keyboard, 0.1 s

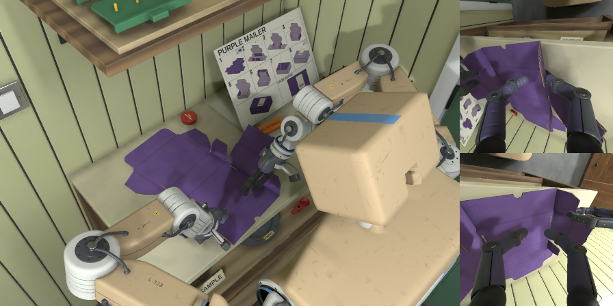R 57 943 722, -48 86 -18, -59 -46 -66, 26, tips 0 -22 146, 0 21 146. L -39 982 625, 20 86 46, -68 46 -57, 27, tips 0 22 146, 0 -21 147. Base. Camera 1053, 0 74 67, 100 0 0

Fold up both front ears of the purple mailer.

L> d7 f3 w6 x1
